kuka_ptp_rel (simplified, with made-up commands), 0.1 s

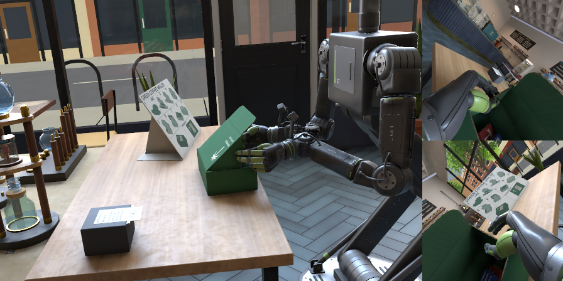R joints 2 14 -47 113 -72 -75 160, 468 -117 897, 97 24 -8, 24 -97 3, 28, tips 15 25 124, 24 68 125, 6 69 125, -10 41 65, -22 39 63. L joints 5 17 -49 113 -69 -75 162, 475 114 901, 96 -27 -7, -27 -96 -3, 0, tips 17 -38 125, 25 -51 126, 7 -51 125, -10 -43 56, -22 -42 51. Torso joints 395. Base. Camera 673 1318 1329, -9 -95 -29, -99 11 -7

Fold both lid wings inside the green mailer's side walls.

R: PTP_REL {A1 -1.45, A2 0.64, A3 -0.66, A4 1.72, A5 -0.99, A6 -0.74, A7 -0.09}
R: GRIP(28.0)
R: SET_little({little_x 0.7, little_y -0.1, little_z -3.0})
L: PTP_REL {A1 0.01, A2 0.00, A3 0.01, A4 0.07, A5 0.02, A6 -0.02, A7 -0.07}
